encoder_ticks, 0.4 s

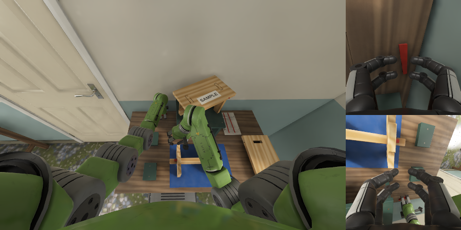R joints -23 -45 77 89 134 151 51, 339 -17 223, 0 27 -96, -13 95 27, 19, tips 19 -17 147, 18 18 147, -18 17 146, -18 -17 146. L joints -14 39 -3 48 20 -86 -134, 653 77 21, 21 3 -98, 97 11 22, 24, tips 18 20 131, 18 -20 130, -18 -20 130, -18 20 130. Torso joints 776. Base. Camera 103 -1 830, 55 -1 -83, -1 -100 0
1782,1538,2922,3060,3569,3761,2626,19,19,-17,147,18,18,147,-18,17,146,-18,-17,146,1890,2490,2017,2589,2276,1074,528,24,18,20,131,18,-20,130,-18,-20,130,-18,20,130,776,0,0,2048

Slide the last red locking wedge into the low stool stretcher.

1782,1539,2922,3059,3569,3762,2626,19,19,-18,146,18,18,147,-18,17,146,-18,-17,146,1892,2534,1981,2513,2241,1164,500,24,18,20,131,18,-20,131,-18,-20,130,-18,19,130,776,0,0,2048
